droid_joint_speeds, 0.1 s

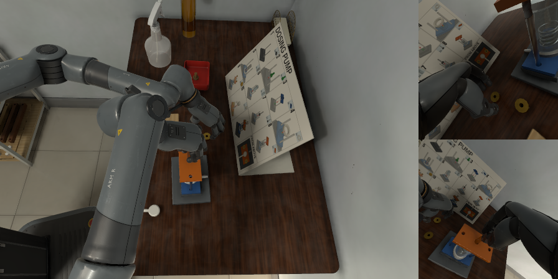R joints 95 33 -68 80 -122 89 -105, 610 57 237, 6 -2 -100, 98 -18 6, 0, tips 17 38 123, 24 53 125, 6 57 125, -13 48 121. L joints 52 51 -49 83 70 -54 0, 698 192 51, 0 1 -100, -80 60 1, 44, tips 17 -17 124, 26 -76 125, 6 -77 125, -15 -77 121. Torso joints 546. Camera 555 -217 844, 17 42 -89, 96 -27 5

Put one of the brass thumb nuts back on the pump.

[-0.04, 0.02, -0.02, 0.05, -0.02, -0.03, 0.03, 1.00, 0.000, 0.000, 0.000, 0.000, 0.000, 0.000, 0.000, 0.000, 0.000, 0.000, 0.000, 0.000, 0.00, 0.00, 0.00, 0.01, -0.01, 0.00, 0.01, 0.54, 0.000, 0.000, 0.000, 0.000, 0.000, 0.000, 0.000, 0.000, 0.000, 0.000, 0.000, 0.000, 0.000]
